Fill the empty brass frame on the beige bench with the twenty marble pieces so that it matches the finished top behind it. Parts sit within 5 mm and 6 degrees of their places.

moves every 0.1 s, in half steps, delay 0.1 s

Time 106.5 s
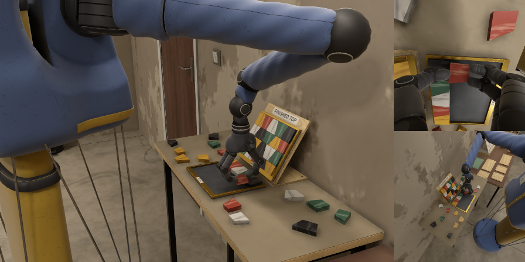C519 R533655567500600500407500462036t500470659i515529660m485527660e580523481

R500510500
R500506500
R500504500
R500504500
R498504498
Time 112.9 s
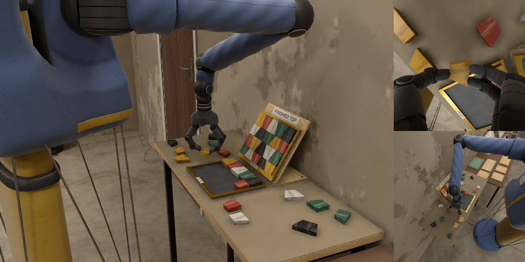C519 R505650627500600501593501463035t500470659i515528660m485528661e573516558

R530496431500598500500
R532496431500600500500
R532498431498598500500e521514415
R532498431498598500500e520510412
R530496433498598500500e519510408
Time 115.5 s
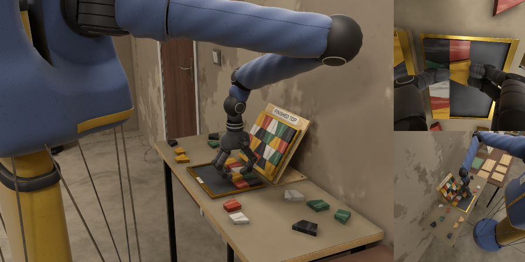C519 R529656578500600500406500466035t500470659i515528660m485528661e581527494

R500506500
R500506498
R498504498
R498504500
hold
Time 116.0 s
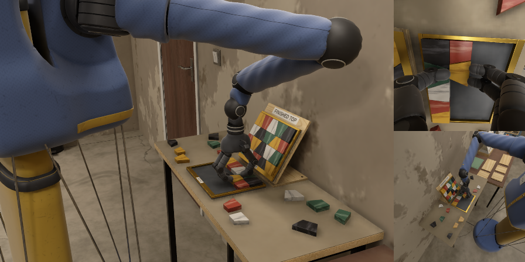C519 R529658578500600500406500466035t500471659i515528660m485528661e581528494

hold
Rt500505498i500496499m500495498
R498496500t500502499i500499499m500498499
R498488500t500499500i500501500m500501500
R498480502
R496470511500492500500t500498500i500502500m500502500
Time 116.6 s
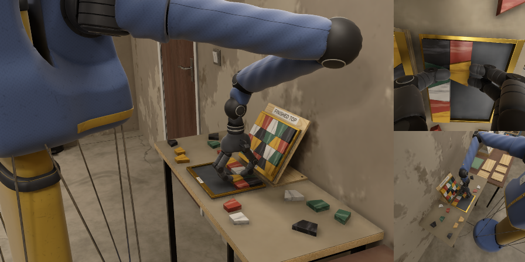C519 R530657578500600500406500466036t500470659i515529660m485529661e581527494

R493466523500480500500t500495500i500504500m500505500
R491468545500460500500t500496500m500504500e505480546
R487476567500442500500e506478573
R483484586498426500500m500501499
R482490598500414500500
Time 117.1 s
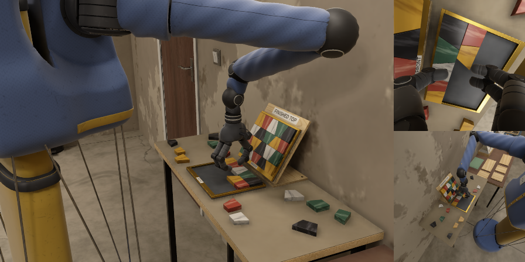C519 R527650592500600500429500430044t500466659i515533660m485533661e582522509

R481494604500408500500
R481496604500408500500e488490608
R479496604500408498500e487484605
R479496602502408498500e482482600
R479498604502408500500
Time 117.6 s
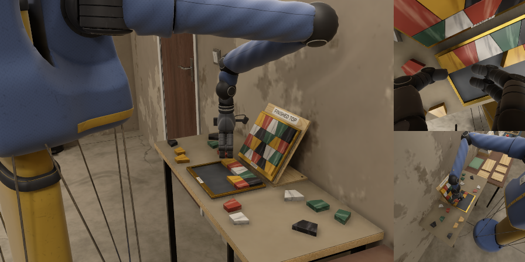C519 R523650619500600500506500400045t500466659i515533660m485533660e579519539

R481496604500408500500
R481498602500408500500
R481496602502408500500
R481496602502408500500e460472596
R479496602502408498500
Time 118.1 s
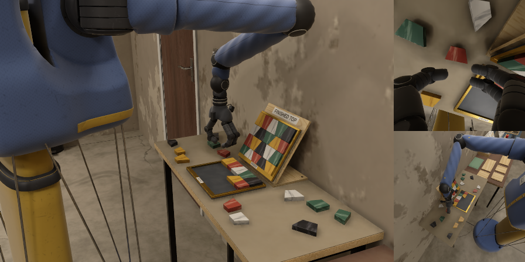C519 R518650647499600499580500440045t500466659i515533660m485533660e570513567

R479496602502408498500
R482496600502410500500
R485500587502424500500
R488502569502438500500
R491506545502458498500
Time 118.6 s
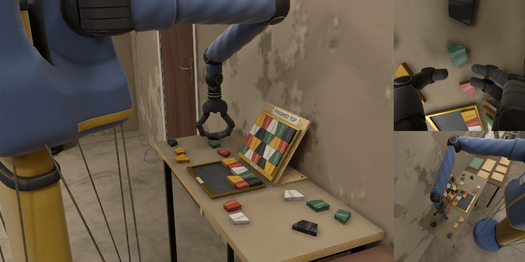C519 R515651671499600500600501510045t500466659i515533660m485533660e557508589

R494508527502476498500
R496510511500488500500
R497512505
R496512501
R498508500
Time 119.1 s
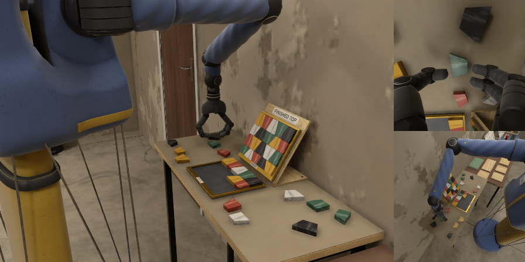C519 R514654675499600499598501522045t500466659i515533660m485533660e554509593

R498502500
hold
hold
R498512500500488498500t500503500i500499500m500499500
R498526500500478498500t500505499i500497499m500498499
R498530502500482500500t500502500i500499500m500499500
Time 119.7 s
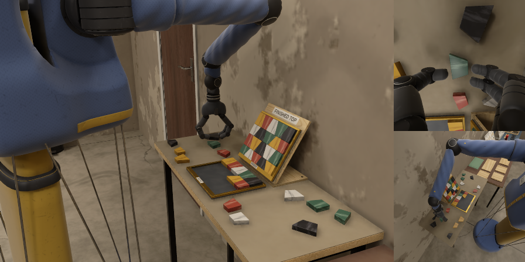C519 R514657675500600500596500527043t500467659i515532660m485533660e553510594

R498524502502492500500t500504500i500496500m500496500
R496516499t500504501i500495501m500496501
R498508498500498500500t500504500i500495500m500496500
Rt500498500i500499500m500500501
Rt500501498i500499499m500499499
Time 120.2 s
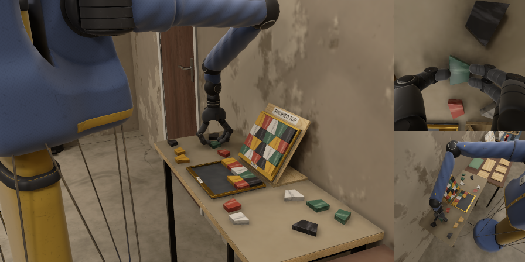C519 R514661675499600500594500534036t500470659i515528660m485529660e552512595

R496502499t500502498i500498499m500498499
Rt500503499i500497499
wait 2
R496496499
R496490499
R496480499
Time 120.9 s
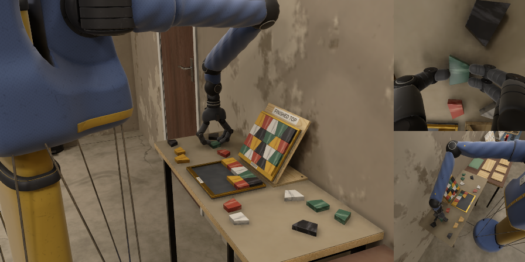C519 R514661675500600500594500534036t500470659i515528660m485529659e552512595

R498468498500502500500
R500460490500510500500t500504498i500496499m500497499
R500458480500522500500t500505498
R501464464500540500500m500496499
R503472445500560500500i500495498
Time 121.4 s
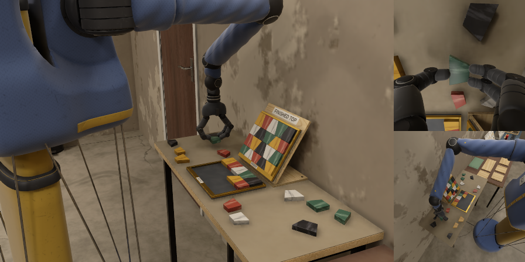C519 R514653672500600501597500523036t500470659i515528660m485529659e557508589

R507484426498578500500t500506497m500495499
R507490416498590500500i500494498
R508494412500594500500e545530419
R508498410500596500500e541530418
R508498412500596500500e537532418
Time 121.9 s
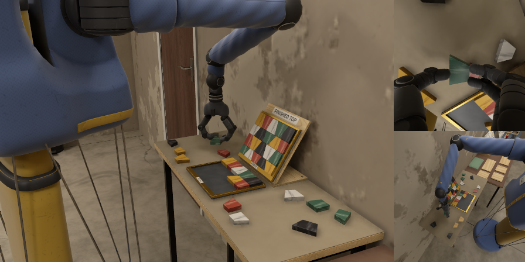C519 R517650651500600501586501448035t500470659i515528660m485528660e569514568

R508498412498596500500e535530415
R508498412498594502500e532528415
R510498410500594502500e528526410
R510498410500596500500e527524406
R508498410498596500500e522524409
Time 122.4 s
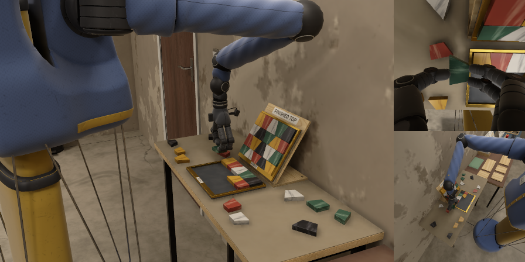C519 R520650627499600501514501401035t500470659i515528660m485528660e578521544

R508498412498596500500e518522412
R508498412498596500500e517518407
R508498410500596500500e513516403
R509498414500592500500e512512400
R507500424498580502500e507510416
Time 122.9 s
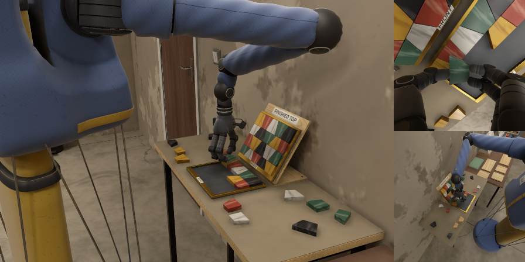C519 R523650603500600501431501427035t500470659i515528660m485528660e582525519

R504502440498564502500
R502504460498544500500
R500508478498526500500
R498508489500512500500
R497508495
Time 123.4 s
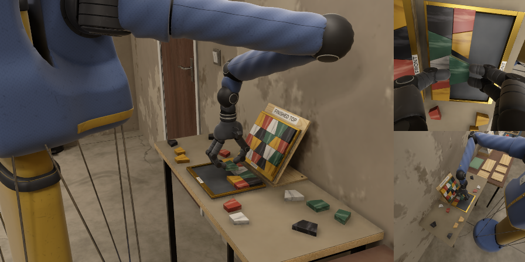C519 R524652591499600501407500465035t500470659i515528660m485528660e582528508

R498506500
R498506502
hold
R498498500
hold
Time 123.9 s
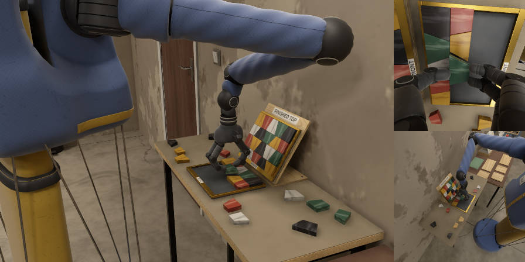C519 R524654591499600501406500465035t500470659i515528660m485528660e581529508

hold
R498506502498502500500
R498516502498504500500
R498516502500504500500
R498510500
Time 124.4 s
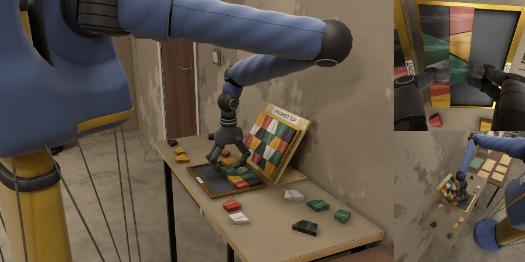C519 R524657591499600500406499467035t500470659i515528660m485528660e581531508

R498506498
R501506496
R500504498
R500504500
hold
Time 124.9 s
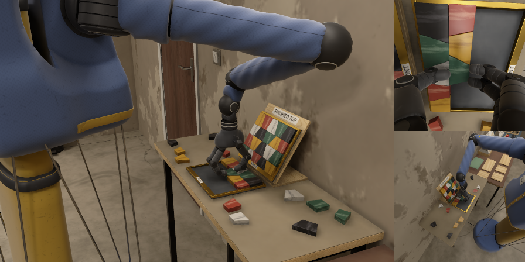C519 R525659590499600500406500467036t500470658i515528660m485529660e581532508

hold
Rt500505499i500495498m500496499
R498496500t500502500i500498500m500499500
R498488500t500499500i500501500m500501500
R498480498
R502470490500498500500t500498500i500502500m500502500e506474483
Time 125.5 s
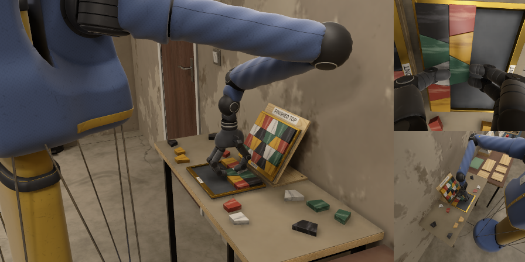C519 R525657590499600501406500467036t500470658i515528661m485529660e581531507

R509464477500496500500t500498500i500503500m500502500e504470468
R522468453500492500500t500498500i500502500
R534476431500486500500
R546484411500482500500
R553490400498480500500e487474371
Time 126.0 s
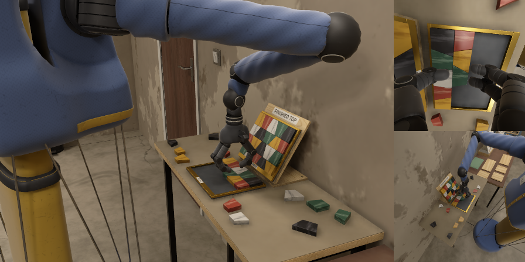C519 R531650579500600501409500459041t500468658i515531661m485531661e581524488

R554494393498480500500e478472365
R554496395500480500500e469474359
R556498395500480500500e462476366
R556498393498478498500
R556496393500478498500
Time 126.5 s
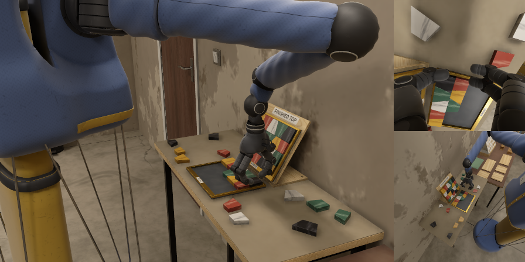C519 R547650550499600501418500443041t500468658i515531661m485531661e573517453

R556498393500480500500
R556498393498480500500
R554496395498480500500
R556496395500480498500e436480403
R554496397500480498500e438476412
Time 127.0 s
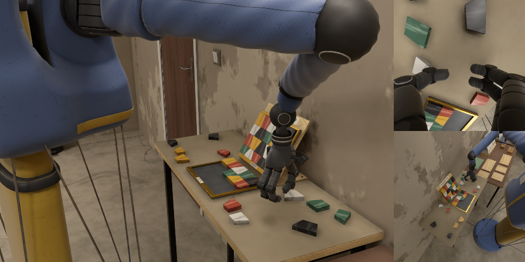C519 R562650521500600500431500428041t500468658i515531661m485531661e557512423

R547498409500482498500
R537502430498486500500
R524506452498490500500
R514510472
R507510487500498498500
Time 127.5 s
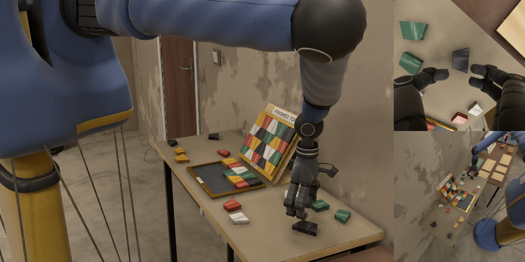C519 R573651502500600500441500419041t500468658i515531661m485531661e547510412

R501510496
R498508500
R496506501
hold
hold
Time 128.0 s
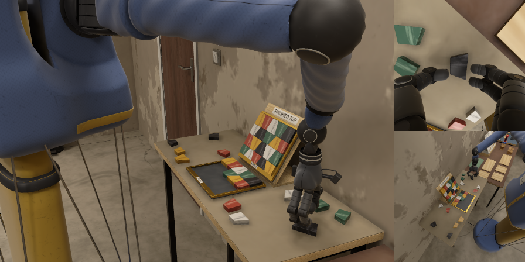C519 R573654501500600501442501419041t500468658i515531661m485531661e548510412

hold
R498498500
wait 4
R500510502
R502524502
R502530500
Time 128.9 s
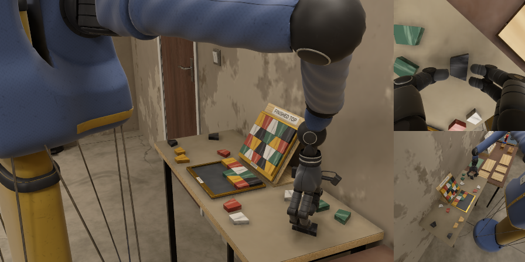C519 R574657501500600501441501419041t500468658i515531661m485531661e549511414

R500524500t500505500i500495499m500495499
R498516500t500506500i500494499
R496506499m500495500
Rt500500499i500499500m500499500
R498502502t500502498i500498499m500498499
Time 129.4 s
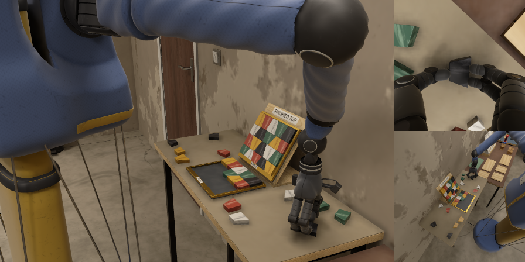C519 R574661501500600501441501419036t500470659i515528660m485528660e550512415

Rt500505497i500496498m500496498
R498500502t500506498
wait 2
R498494502
R498490502
R498478502
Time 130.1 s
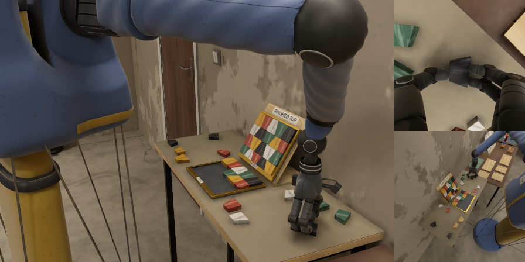C519 R574661501500600501441501419035t500470659i515528660m485528660e550512415

R496468501
R489460512
R482456529500504500500
R471462553498510502500
R458472577498514502500
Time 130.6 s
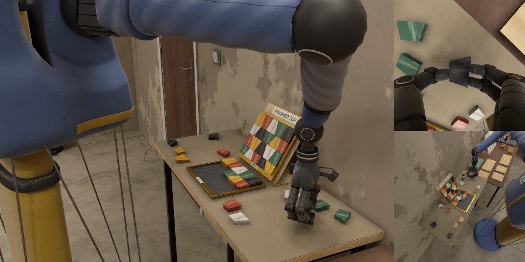C519 R571652507500600501439501421035t500470659i515528660m485528660e550511416

R445482603500516500500t500507497i500495499m500495499e555508572
R435490618500518500500e565510591
R432494623500520500500e570514610
R430496623500520500500
R430496623500520500500
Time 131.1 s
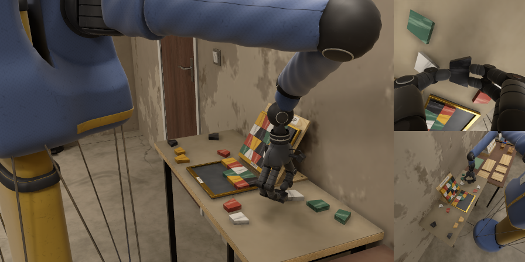C519 R555650537501600500426501433035t500471659i515528660m485528660e568514442

R430496623500520502500
R432496623500520502500e547526640
R432498623502520500500e539522642
R432498623502520500500e530522645
R430498623500520500500
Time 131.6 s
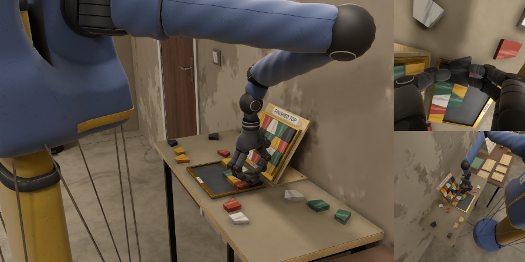C519 R538650570500600500415500448035t500471659i515528660m485528660e580521481

R430496623500520500500
R433496619500520500500e504524642
R442498605502518500500e496518622
R453500582502512500500
R469504555502508500500
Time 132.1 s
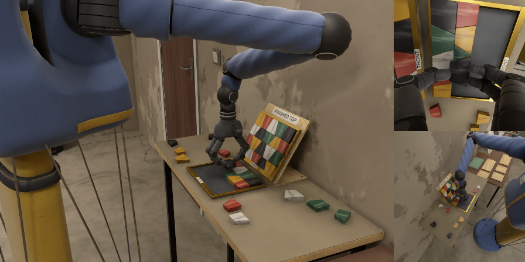C519 R522651599500600500407500463035t500471659i515528660m485528660e581527517

R480506531500506500500
R489508514
R494508507
R498508502502500500500
R498506500
